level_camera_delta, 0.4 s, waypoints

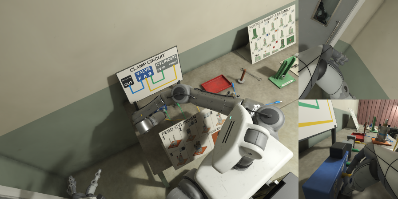R -123 1133 643, -3 83 56, 92 -20 35, 0, tips 18 40 122, 20 62 123, 7 49 68, -11 47 60. L -407 759 162, -25 32 91, 96 -1 27, 104, tips 9 10 133, 25 -112 135, 6 -113 135, -11 -113 131. Base. Camera 1990, -14 82 56, 99 17 0

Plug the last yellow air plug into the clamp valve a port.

R500499500500500500502t500498500i500502501m500500500r500500500 L500500500500500500500m500500500 B500500500
